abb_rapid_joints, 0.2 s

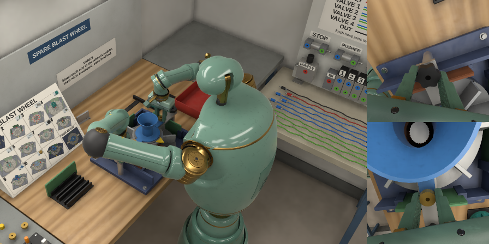R joints 72 34 -65 123 132 -141 -132, 382 -129 119, 0 -1 -100, 100 -2 0, 24. L joints 123 32 -127 117 121 -71 144, 415 151 109, 0 0 -100, 77 -64 0, 36. Torso joints 336. Base. Camera -313 1114 1438, 31 -66 -69, -88 -47 5
T_ROB_R: MoveAbsJ [71.6,34.1,-65.3,122.6,132.0,-141.2,-132.2], vmax, fine, tool0;
T_ROB_R: g_MoveTo 24.3;
T_ROB_L: MoveAbsJ [123.4,32.3,-127.5,117.2,120.9,-71.3,144.5], vmax, fine, tool0;
T_ROB_L: g_MoveTo 35.7;
Set_torso [335.9];
Set_base [0.0,0.0,0.0];

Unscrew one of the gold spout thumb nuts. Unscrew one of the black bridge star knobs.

T_ROB_R: MoveAbsJ [71.4,34.0,-65.0,122.5,131.8,-141.1,-132.3], vmax, fine, tool0;
T_ROB_R: g_MoveTo 0.0;
T_ROB_L: MoveAbsJ [123.4,32.3,-127.5,117.1,120.9,-71.3,144.5], vmax, fine, tool0;
T_ROB_L: g_MoveTo 0.1;
